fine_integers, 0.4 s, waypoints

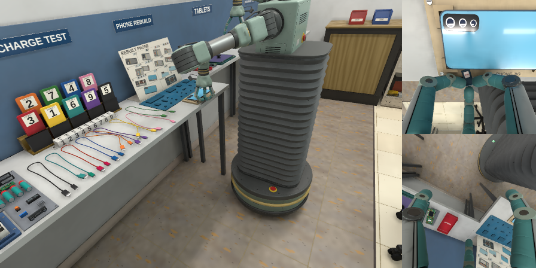R 377 -246 1083, 0 0 -100, 0 100 0, 142, tips 0 -82 147, 71 41 147, -71 41 147. L 337 261 809, 3 0 -100, 50 -86 1, 11, tips 0 15 132, 10 -9 132, -10 -5 129. Base. Camera -293 1200 1310, 49 -68 -54, -84 -54 -8
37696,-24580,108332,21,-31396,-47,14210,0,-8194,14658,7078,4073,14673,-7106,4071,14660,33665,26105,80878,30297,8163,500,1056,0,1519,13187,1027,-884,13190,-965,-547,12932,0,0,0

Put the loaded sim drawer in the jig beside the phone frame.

37709,-24576,108330,21,-31405,-45,14210,0,-8156,14668,7065,4077,14680,-7093,4075,14667,34620,25323,83234,30323,8016,503,0,0,1286,13015,746,-464,12954,-998,-553,12918,0,1,1
